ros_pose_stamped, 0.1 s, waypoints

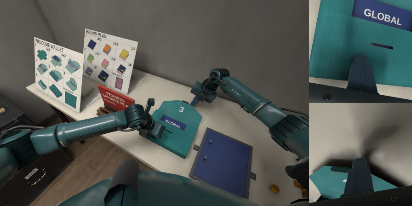R 573 -305 31, 21 27 -94, -52 -78 -34, 0. L 423 -79 42, 25 -38 -89, -67 -73 12, 0. Base. Head -10 46. Camera 107 -14 552, 69 -12 -72, -17 -99 0
right_pose: {position: {x: 0.5726, y: -0.3053, z: 0.0308}, orientation: {x: -0.942, y: 0.286, z: -0.061, w: 0.161}}
right_gripper: {position: 0.0000}
left_pose: {position: {x: 0.4230, y: -0.0792, z: 0.0419}, orientation: {x: 0.913, y: -0.337, z: 0.186, w: 0.137}}
left_gripper: {position: 0.0000}
base: {forward: 0.0000, left: 0.0000, turn_left: 0.000}
head: {pan: -0.170, tilt: 0.800}

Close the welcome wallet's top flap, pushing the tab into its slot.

right_pose: {position: {x: 0.5697, y: -0.3030, z: 0.0355}, orientation: {x: -0.923, y: 0.335, z: 0.008, w: 0.187}}
left_pose: {position: {x: 0.4233, y: -0.0790, z: 0.0330}, orientation: {x: 0.914, y: -0.336, z: 0.181, w: 0.135}}
left_gripper: {position: 0.0005}
base: {forward: 0.0000, left: 0.0001, turn_left: 0.000}
head: {pan: -0.163, tilt: 0.797}
